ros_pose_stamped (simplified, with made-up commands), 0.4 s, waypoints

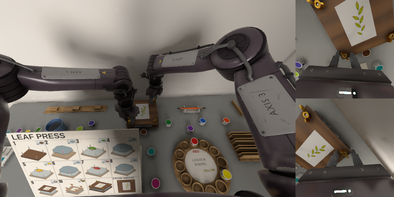R 609 -69 74, 3 3 -100, 80 -61 1, 42. L 466 75 74, 0 1 -100, -50 -86 0, 33. Base. Camera 136 -5 600, 67 -4 -74, -6 -100 0
right_pose: {position: {x: 0.6089, y: -0.0691, z: 0.0736}, orientation: {x: -0.896, y: -0.444, z: -0.022, w: 0.008}}
right_gripper: {position: 0.0419}
left_pose: {position: {x: 0.4664, y: 0.0753, z: 0.0739}, orientation: {x: -0.965, y: 0.261, z: 0.001, w: 0.002}}
left_gripper: {position: 0.0334}
base: {forward: 0.0000, left: 0.0000, turn_left: 0.000}

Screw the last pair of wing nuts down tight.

right_pose: {position: {x: 0.6091, y: -0.0680, z: 0.0735}, orientation: {x: -0.850, y: -0.527, z: -0.003, w: 0.003}}
right_gripper: {position: 0.0003}
left_pose: {position: {x: 0.4660, y: 0.0762, z: 0.0737}, orientation: {x: -0.986, y: 0.165, z: 0.002, w: 0.001}}
left_gripper: {position: 0.0008}
base: {forward: 0.0000, left: -0.0001, turn_left: -0.001}
